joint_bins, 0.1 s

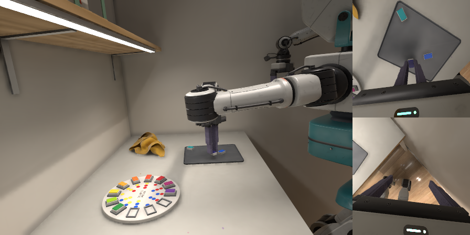R joints 152 27 -140 106 -39 72 -134, 407 -170 997, 0 0 -100, 0 -100 0, 128. L joints 80 64 -79 112 -94 93 49, 417 301 822, 0 0 -100, 2 -100 0, 19. Torso joints 268. Camera -257 863 1165, 84 -49 -21, -52 -85 -8

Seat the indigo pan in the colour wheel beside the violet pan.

128 128 128 128 128 128 128 255 128 137 130 131 130 129 126 26 128
